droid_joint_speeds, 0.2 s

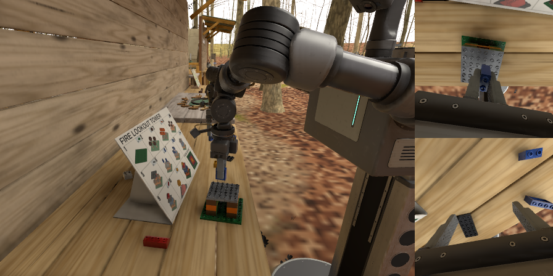R joints 115 68 -125 104 -76 6 -25, 439 -510 867, -1 1 -100, -51 -86 0, 105. L joints 107 -2 -109 98 -68 14 -10, 466 -8 890, 0 0 -100, -34 -94 0, 15. Torso joints 667. Base. Camera 557 622 1237, -7 -94 -34, -100 7 1

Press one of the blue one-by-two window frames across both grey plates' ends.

[-0.01, 0.20, -0.04, -0.74, -0.07, 0.10, -0.80, 0.05, -0.02, -0.17, 0.07, -0.02, -0.05, -0.04, 0.30, 1.00, 0.000, 0.000, 0.000, 0.00]
